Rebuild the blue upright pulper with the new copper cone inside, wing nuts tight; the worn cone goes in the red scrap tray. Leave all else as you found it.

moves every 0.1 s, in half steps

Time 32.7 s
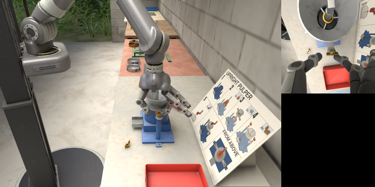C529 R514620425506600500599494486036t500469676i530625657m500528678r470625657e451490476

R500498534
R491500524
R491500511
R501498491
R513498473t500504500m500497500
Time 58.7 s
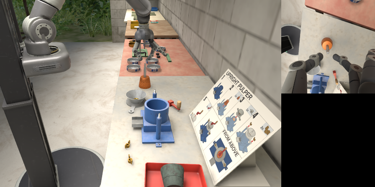C529 R503610558505600502597495525030t500472676i530622659m500525678r470622659e428479530

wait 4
R500502500
hold
hold
hold
R502508499
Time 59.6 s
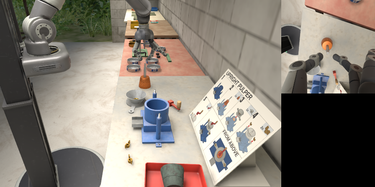C529 R503611558505600502597495525030t500472676i530622659m500525678r470622659e428479530

R503520497499500498500t500504500i500502498m500496500r500502498
R504538499499502498500m500495500
R502548499t500504500m500495500
R500542500t500504500m500495500
R499526498t500504500m500495500
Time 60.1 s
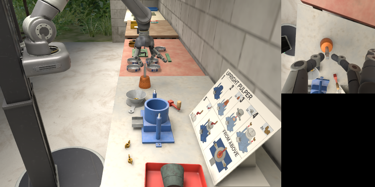C529 R504621558505600501597495524019t500477676i530621660m500519678r470621660e433483533

R499510498t500504500m500495500
R500502500t500504500m500495500
Rt500504500m500495500
Rt500504500m500495500
Rt500504500m500495500
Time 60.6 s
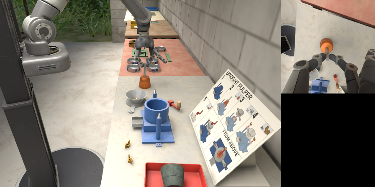C529 R504622558505600501597494524008t500482676i530621660m500513678r470621660e433484533

Rt500499500m500499500
Rt500508497i500502499m500487494r500502498
R499490498t500516492i500498502m500474486r500498502
R500472494t500523489i500494505m500466480r500494505
R502440485i500492506m500468481r500492506
R502410474500502500500i500492506m500467481r500492506
